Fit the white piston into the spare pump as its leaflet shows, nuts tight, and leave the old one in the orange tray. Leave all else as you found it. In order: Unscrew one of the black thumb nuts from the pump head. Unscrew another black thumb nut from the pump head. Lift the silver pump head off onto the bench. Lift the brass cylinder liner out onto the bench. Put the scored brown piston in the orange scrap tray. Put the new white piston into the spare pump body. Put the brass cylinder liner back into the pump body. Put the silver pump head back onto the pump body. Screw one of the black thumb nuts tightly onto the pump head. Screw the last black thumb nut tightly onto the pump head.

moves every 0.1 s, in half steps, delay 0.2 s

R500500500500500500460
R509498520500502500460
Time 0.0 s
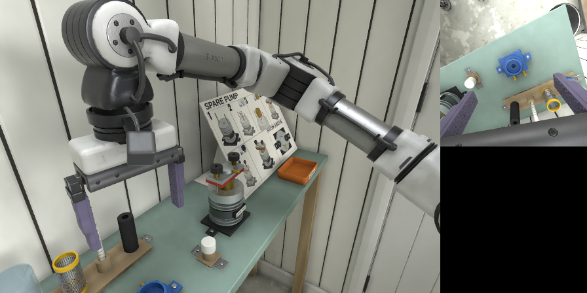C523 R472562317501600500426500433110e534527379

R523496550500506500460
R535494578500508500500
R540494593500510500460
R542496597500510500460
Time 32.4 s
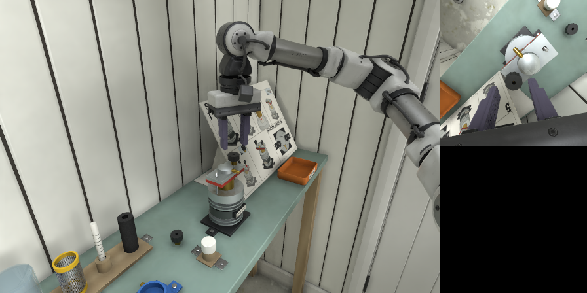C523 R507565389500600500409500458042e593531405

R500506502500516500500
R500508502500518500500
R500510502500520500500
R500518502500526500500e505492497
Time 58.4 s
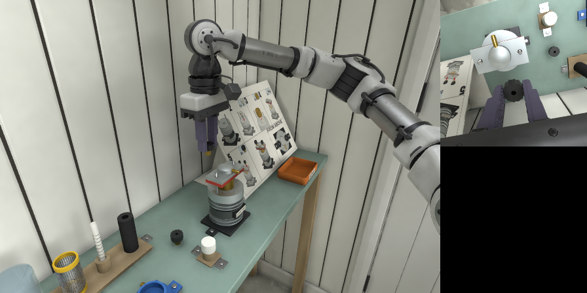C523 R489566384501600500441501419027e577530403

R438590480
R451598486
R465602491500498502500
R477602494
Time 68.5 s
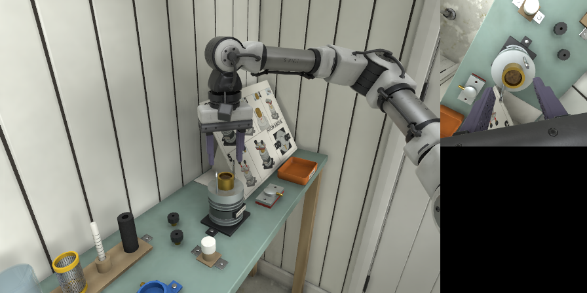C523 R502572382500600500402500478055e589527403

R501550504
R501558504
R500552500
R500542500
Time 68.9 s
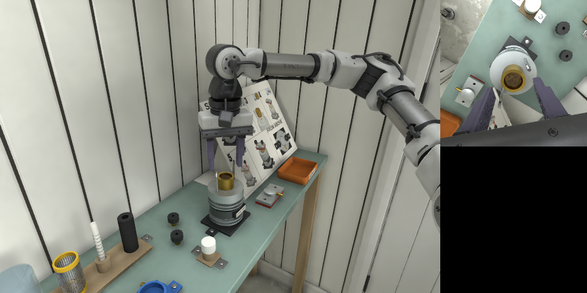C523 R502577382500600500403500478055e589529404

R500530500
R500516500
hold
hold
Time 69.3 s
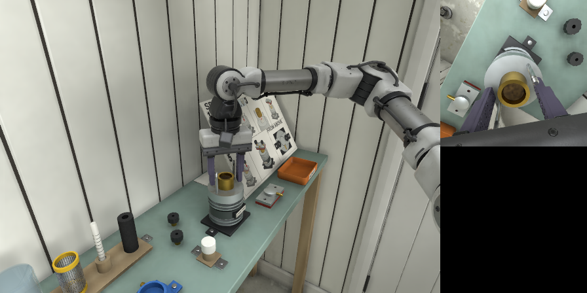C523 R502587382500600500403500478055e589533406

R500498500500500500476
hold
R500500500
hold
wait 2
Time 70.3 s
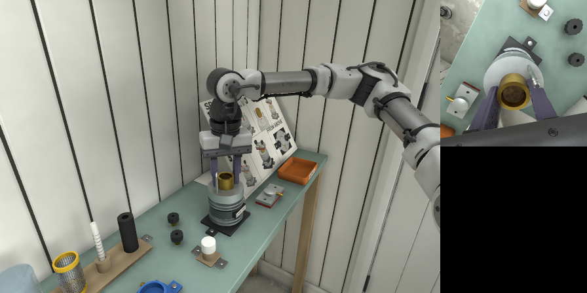C523 R502587382500600500403500478040e589534406

R500452500
R500448500
R500452500
R500470500
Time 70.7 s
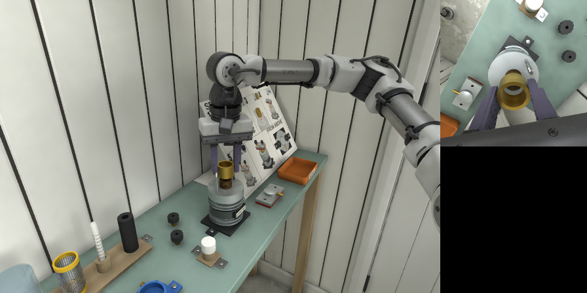C523 R502578382500600500403500478040e589530404

hold
R500498500
hold
R498498502
R486490510
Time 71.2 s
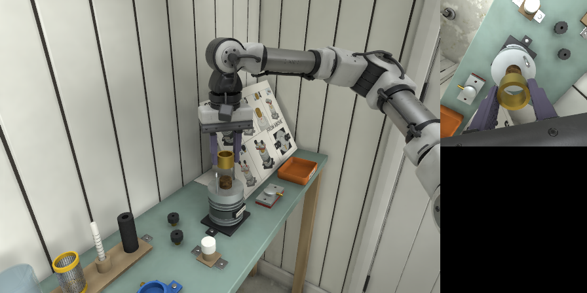C523 R502572382500600500403500478040e589527403

R474488522
R458508536
R446536546
R442558546500498500500
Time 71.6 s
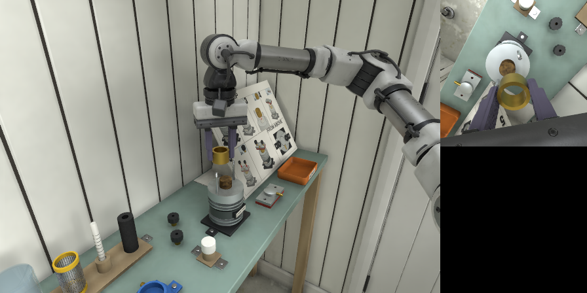C523 R498571386500600500403500478040e587527403

R447570542
R456578538
R463584533
R472586524
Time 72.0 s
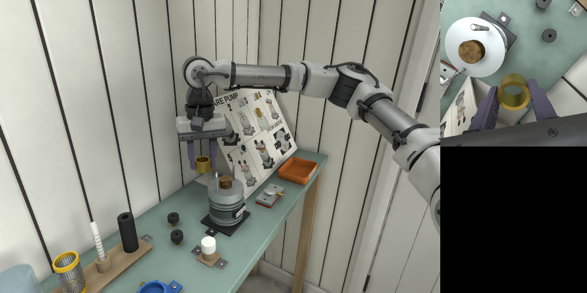C523 R486584395501600500403501477040e577534404

R479582515
R489572508
R495560503
R500542502
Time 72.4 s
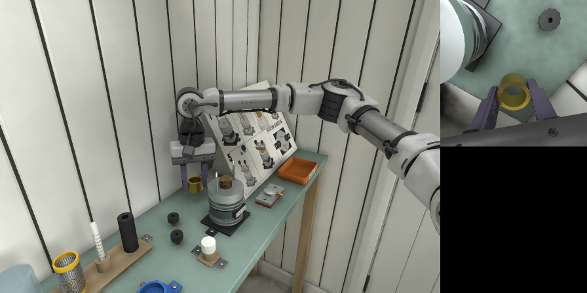C523 R481603400501600500403501477040e572543406

R500526502
R500516500
R500512498500500500516
hold
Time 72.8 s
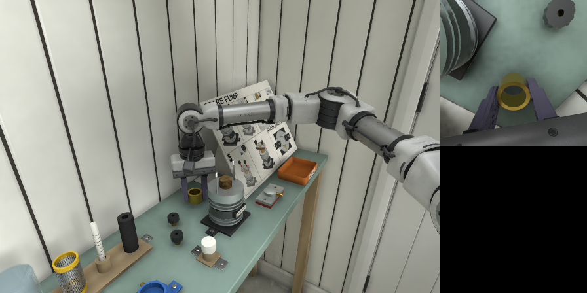C523 R481611400500600500403500477040e571548406

R500500500
hold
hold
hold
hold
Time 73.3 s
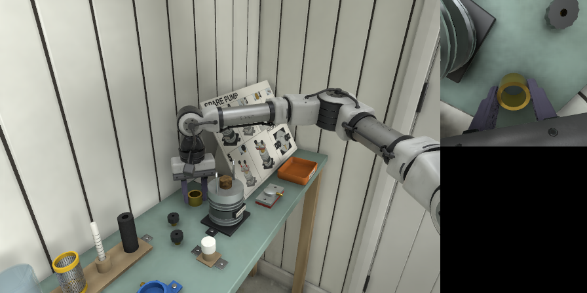C523 R481612400500600500403500477040e571549407

hold
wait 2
R500468498500500500490
R503432496
R509408493
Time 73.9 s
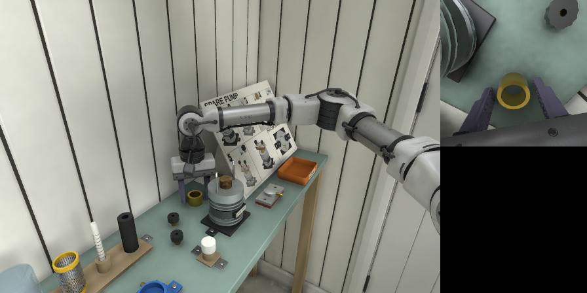C523 R481612400500600500403500477056e571549407

R514402490
R519402485
R526406478
R537412469
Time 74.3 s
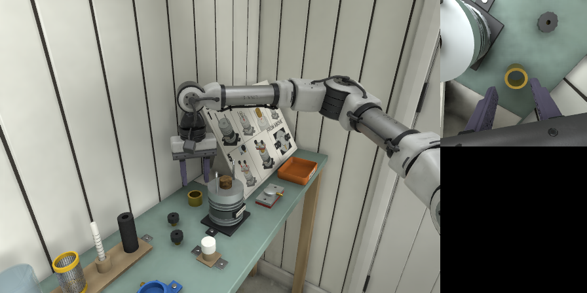C523 R482594399500600500403500477046e573540405

R547420461
R556438452
R561458447
R554490454e545482497
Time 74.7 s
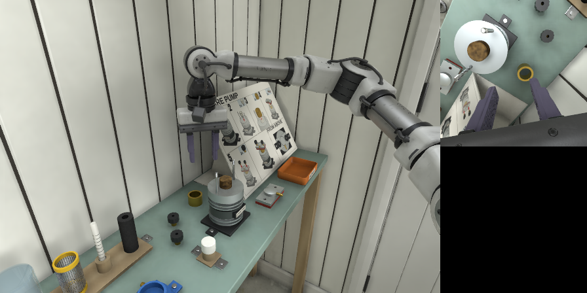C523 R490575392500600500403500477046e579530403

R542516464
R521518481
R507508493
hold
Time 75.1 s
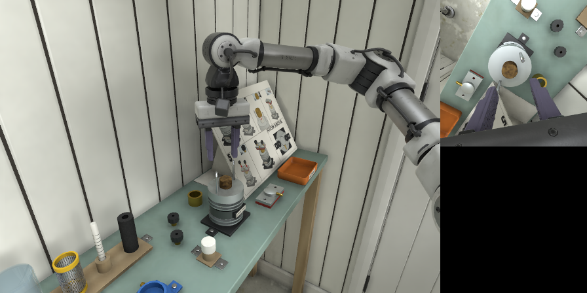C523 R501571383500600501403500477046e588526403

hold
R500524502
R499550504
R500562502
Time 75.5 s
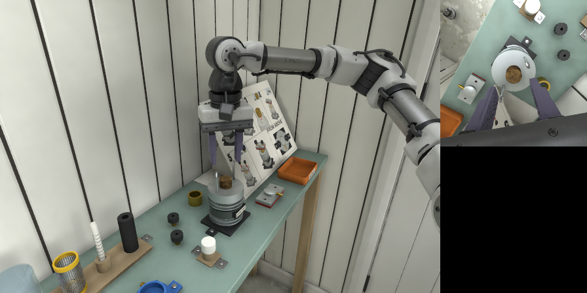C523 R502572382500600500403500477046e589527403

R500558500
R500548500500502500500
R500532500
R500516500
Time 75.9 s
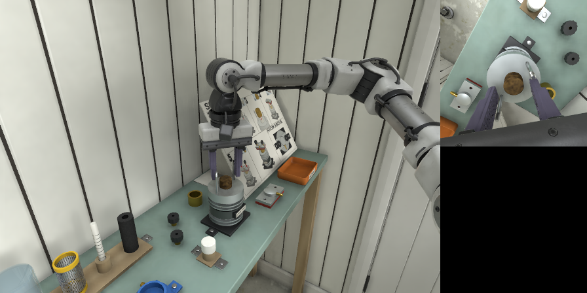C523 R502584382500600500403500477046e589532405

hold
hold
R500500500500500500474
hold
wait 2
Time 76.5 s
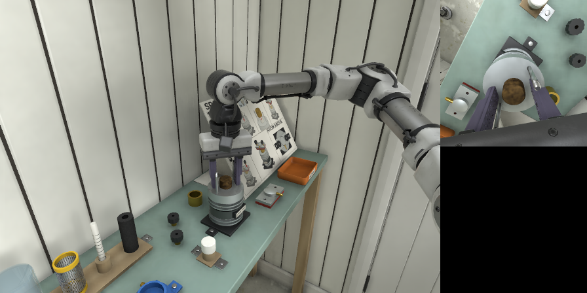C523 R502588382500600500403500478046e589534406

hold
hold
R500498500
R500486500
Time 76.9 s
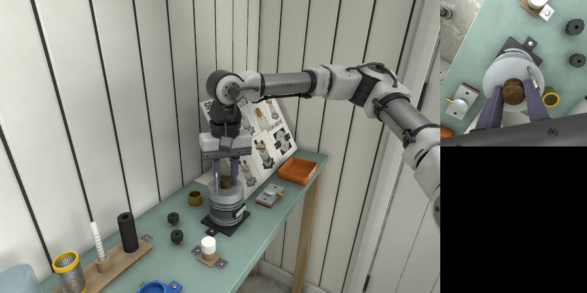C523 R502588382500600500403500478029e589534406

R500470500
R500450500
R500434500
R500426500
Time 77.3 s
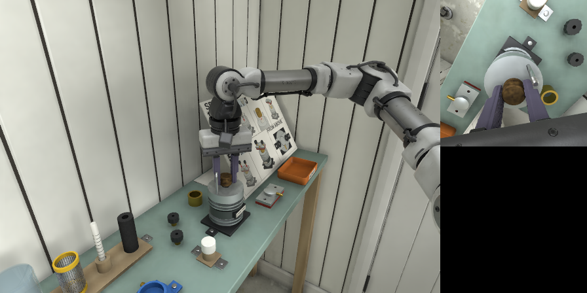C523 R502585382500600500403500478029e589533405

R500432500
R500458500
hold
hold
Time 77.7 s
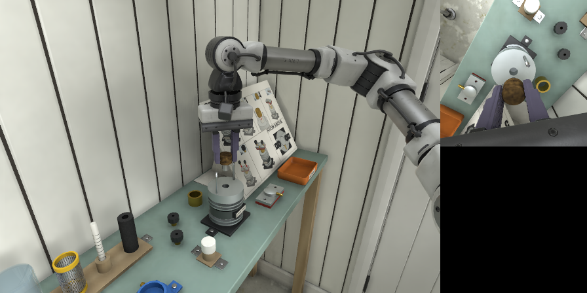C523 R502570382500600500403500478029e589526403

R500500500
R502496502
R516482515
R532470529
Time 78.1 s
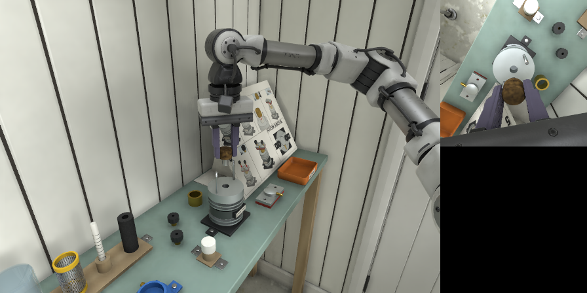C523 R502568382500600500403500478029e589526403

R553478549
R567496563
R572512570e577518502
R573520568500498498500
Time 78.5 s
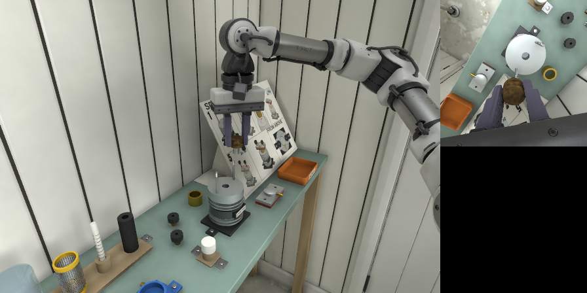C523 R510564390500600500403500478029e596526403

R573524568
R573528568
R571530566
R571532566e565524486
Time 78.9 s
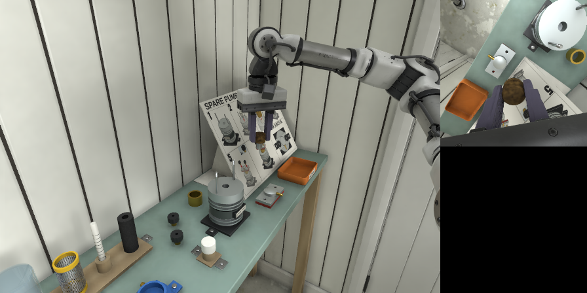C523 R526569405500600500403500477029e612531403

R569536565e564500476
R569536565e561500475
R567538563e551516482
R565546563
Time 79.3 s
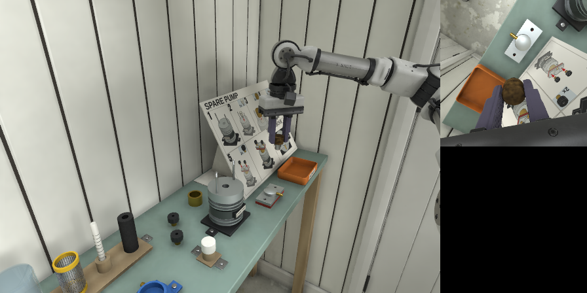C523 R542576420500600500403500477029e626535400

R562550560
R557552553
R545550539
R528546527
